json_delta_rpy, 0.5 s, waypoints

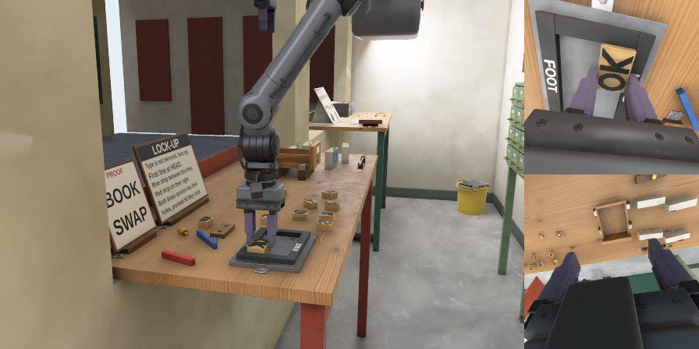R 446 -294 550, 0 0 -100, 0 -100 0, 94. L 217 552 37, 0 0 -100, 100 1 0, 37. Base. Camera -73 1505 395, 28 -94 -21, -96 -29 -1

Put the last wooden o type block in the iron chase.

{"right": {"position": {"x": 0.0, "y": 0.0, "z": 0.2}, "rotation": {"roll": 0.0, "pitch": 0.1, "yaw": 0.0}}, "left": {"position": {"x": 0.2, "y": -0.3, "z": 6.9}, "rotation": {"roll": 0.0, "pitch": 0.0, "yaw": -0.4}, "grip": 0.55}, "base": {"forward": 0.0, "left": -0.1, "turn_left": 0.0}}
